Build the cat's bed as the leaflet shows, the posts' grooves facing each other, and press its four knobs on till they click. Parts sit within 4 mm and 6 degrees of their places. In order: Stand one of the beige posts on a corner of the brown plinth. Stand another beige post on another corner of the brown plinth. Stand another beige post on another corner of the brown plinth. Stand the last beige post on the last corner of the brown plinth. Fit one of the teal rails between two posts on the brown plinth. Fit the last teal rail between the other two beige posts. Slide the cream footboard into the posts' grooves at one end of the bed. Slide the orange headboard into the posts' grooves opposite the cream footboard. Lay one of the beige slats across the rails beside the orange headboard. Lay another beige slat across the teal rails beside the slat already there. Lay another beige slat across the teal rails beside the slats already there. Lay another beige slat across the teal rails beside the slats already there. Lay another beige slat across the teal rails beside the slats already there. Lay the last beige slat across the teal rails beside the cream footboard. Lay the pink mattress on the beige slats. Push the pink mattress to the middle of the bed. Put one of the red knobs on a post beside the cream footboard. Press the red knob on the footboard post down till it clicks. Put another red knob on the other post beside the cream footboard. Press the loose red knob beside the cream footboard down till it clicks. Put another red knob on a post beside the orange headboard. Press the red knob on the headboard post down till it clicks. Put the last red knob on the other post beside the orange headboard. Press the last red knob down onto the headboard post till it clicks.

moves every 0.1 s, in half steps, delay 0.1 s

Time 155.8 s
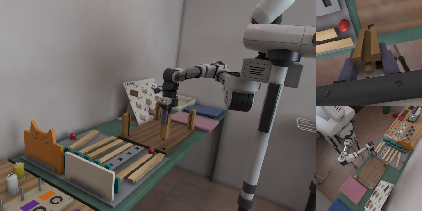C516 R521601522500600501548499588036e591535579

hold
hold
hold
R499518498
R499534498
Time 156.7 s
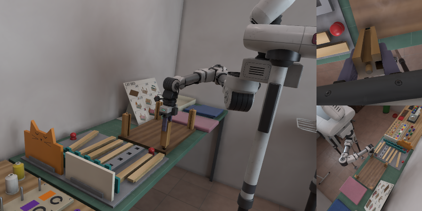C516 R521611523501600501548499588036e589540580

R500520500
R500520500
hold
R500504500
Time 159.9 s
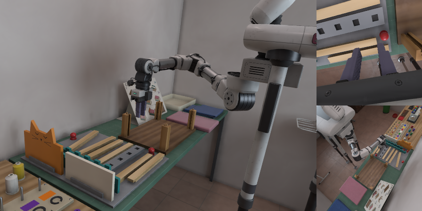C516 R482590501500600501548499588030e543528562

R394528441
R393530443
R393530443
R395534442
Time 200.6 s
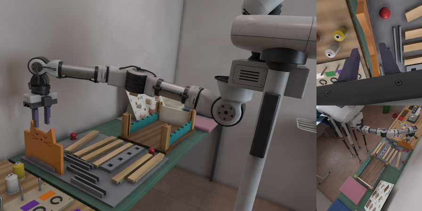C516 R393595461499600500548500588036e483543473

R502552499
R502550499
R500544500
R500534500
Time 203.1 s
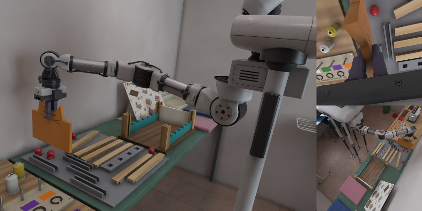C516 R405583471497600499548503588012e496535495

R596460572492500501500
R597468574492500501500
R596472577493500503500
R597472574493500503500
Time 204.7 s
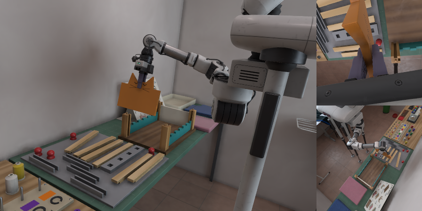C516 R488561536489597480547523585012e581532530

R549546540
R523550518
R506532504
hold
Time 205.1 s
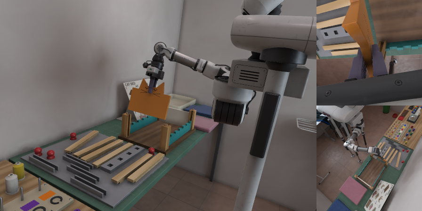C516 R497571543488597478547525585012e587538530

R500498500
hold
hold
hold
R500510500498500501500
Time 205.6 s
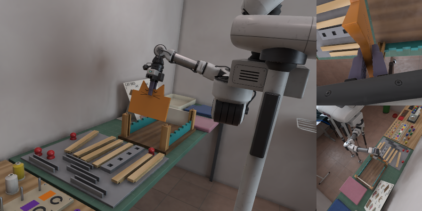C516 R497571543488597478547524585012e587538530

R500522500
R500522500
R502512499
R502506499
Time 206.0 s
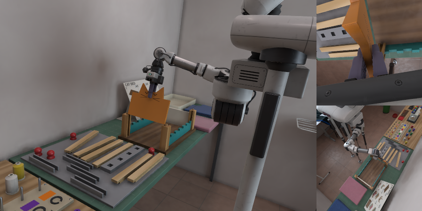C516 R497575543488597478547525585012e588540530

R501502502501500502500
R502500504
R502500504
R500502500504500498500
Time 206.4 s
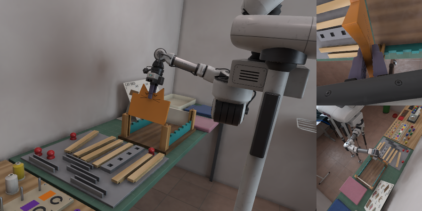C516 R497576544487597478546525585012e589541530

R498502494505500496500
R498500494
R499498498502500499500
hold
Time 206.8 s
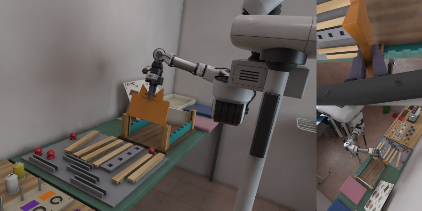C516 R497576543489598481547522585012e588540530

R500498500
R499500498502500499500
R493504488512500493500
R488510477523500488500
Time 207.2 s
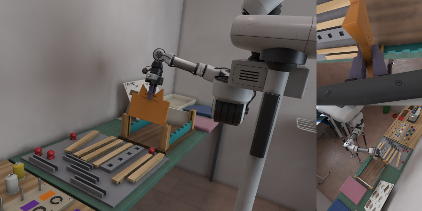C516 R496577542491598484548518586012e587539530

R486520471527498486500
R487532475523500488500
R492548486512500493500
R496560495
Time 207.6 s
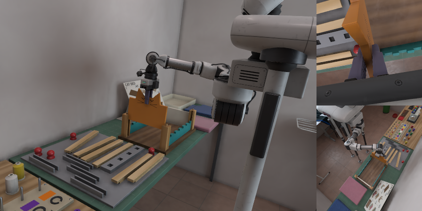C516 R494584537500600501548499588012e584535530

R500568500
R500568500
R500566500
R500560500
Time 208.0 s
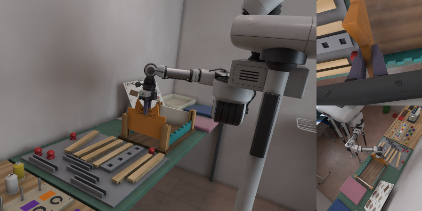C516 R494599538500600501548500588012e584542531

R500548500
R499532498
R499516498
hold
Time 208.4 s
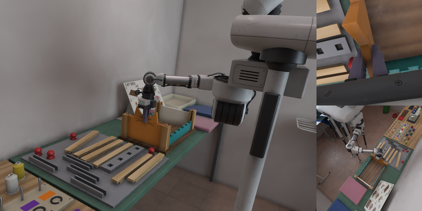C516 R494607538500600501548499588012e584546531

hold
R500500500500500500518
hold
hold
hold
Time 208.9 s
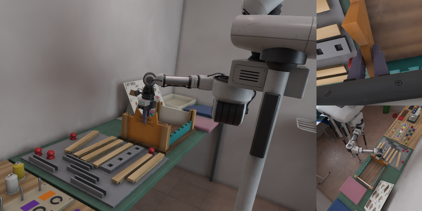C516 R494607538500600501548499588029e584546531

hold
hold
hold
hold
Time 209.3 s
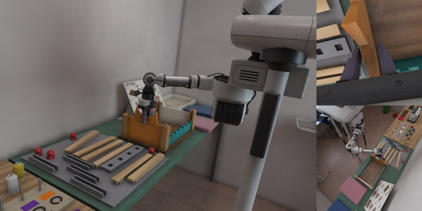C516 R494607538500600501548499588030e584546531

R500476500
R500450500
R500426500e497470497
R497414497500502500514
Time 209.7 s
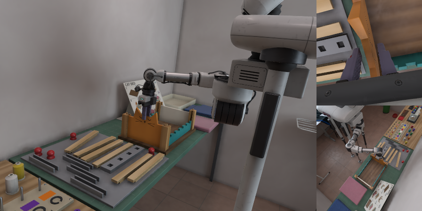C516 R493598538500600501548499588030e584542531

R482424488500510500500
R461448475499520498500
R432486464499534498500
R410518458500544500500
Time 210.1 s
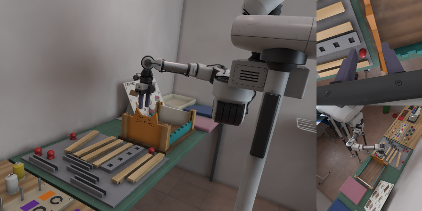C516 R485586533500600501561499579044e575535531

R400542460500550500500
R398554469500552500500
R396562481500554500500
R397568494500554500500
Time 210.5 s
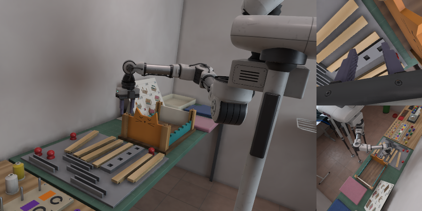C516 R463597526501600500586499550044e553538531

R399570508501554502500
R402570520501554502500
R404568534501552502500
R408570544501550502500
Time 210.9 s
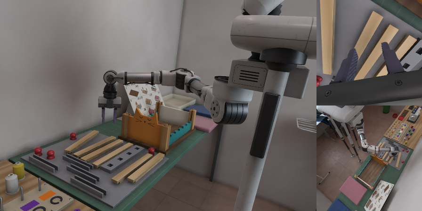C516 R441611529500600500599500512044e531546525

R415568551503546501500
R424564556503542501500
R437554551503534501500
R455542543503526501500
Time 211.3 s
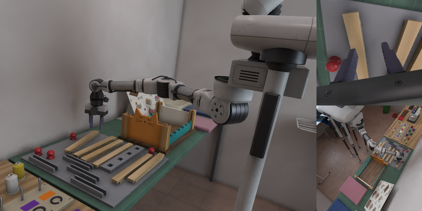C516 R424625540500600500598500481044e510556512

R479524526503514501500
hold
R501500506
R499500503500500500500
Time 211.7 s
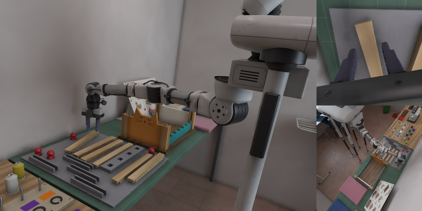C516 R421627543499600501597501475044e504559507

hold
hold
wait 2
R501500502
hold
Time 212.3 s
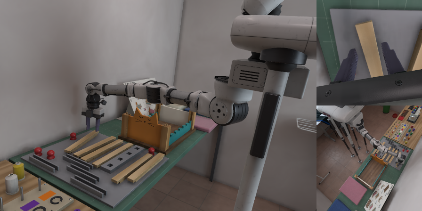C516 R421627543500600501597501475044e504559506

R503500501
hold
hold
hold
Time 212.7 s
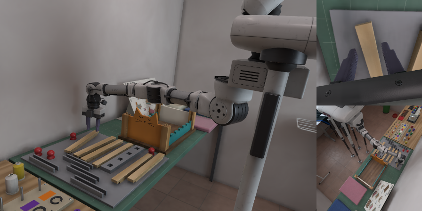C516 R422627543500600501597501475044e504559507

R491494473
R484490446
R482488432
R481490430
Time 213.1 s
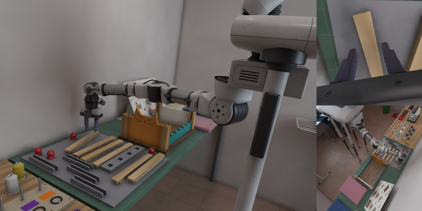C516 R419626536500600501597501475044e505557508

R483504433
R484520442
R490534461
R495540483
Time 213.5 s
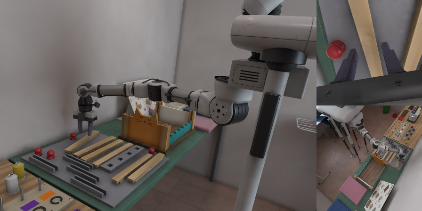C516 R416628522500600501597501475044e504558507

R498538496
R500532500
R502520499
hold
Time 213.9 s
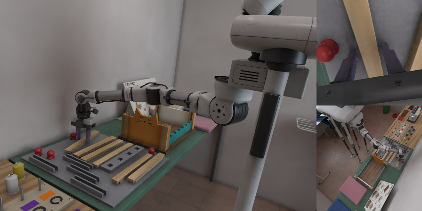C516 R415636521500600501597500475044e504562506

hold
R498500501500500500460
R498500501500500500460
R500500500500500500460
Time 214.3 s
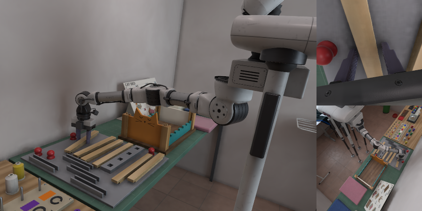C516 R415636521500600501597501475044e503562506

hold
hold
R500500500500500500469
hold
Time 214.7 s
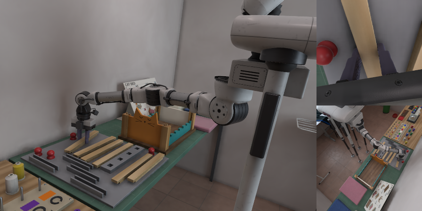C516 R415636521500600501597501475029e504562506

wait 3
R500474500
R500446500
R503416503500498500500
R510400504500494500500
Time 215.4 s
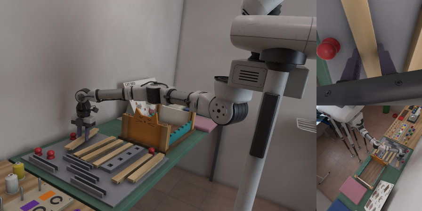C516 R416629521500600501597501475029e505556508

R533394512499484503500
R561400520500472504500
R583412528500462504500e597454565
R597426533498456505500e613466563
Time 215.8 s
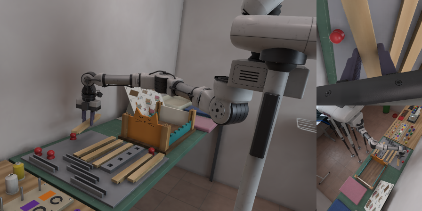C516 R425607524497600501599503490029e520544519

R604440536499452507500
R611450537499450507500
R613456537496448506500
R613458537496448506500
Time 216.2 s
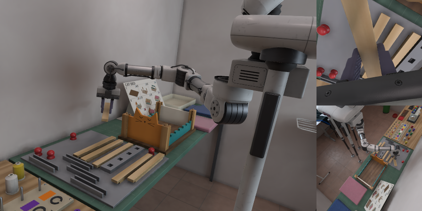C516 R448594532492600499596508526029e546539530

R615460536496448506500
R618462537494448507500
R619466539493446505500
R618474537493446505500
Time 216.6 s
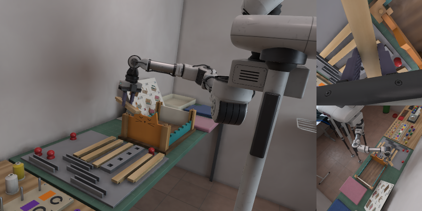C516 R473586540489599492578513561029e572539532

R613490535495448504500
R603512532495454504500
R572546522494468502500
R538576512496482502500e532554497
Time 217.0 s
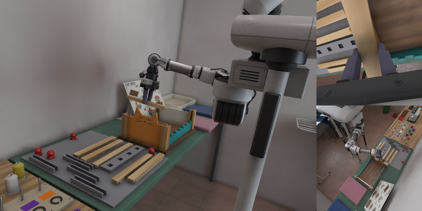C516 R496586547490598485552518584029e589545530

R513604505
R503618501
R499606498
R499580498502500499500
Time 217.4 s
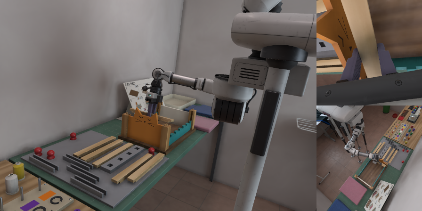C516 R499608548491598483547519586029e591557530

R502544499
R500514500
hold
hold
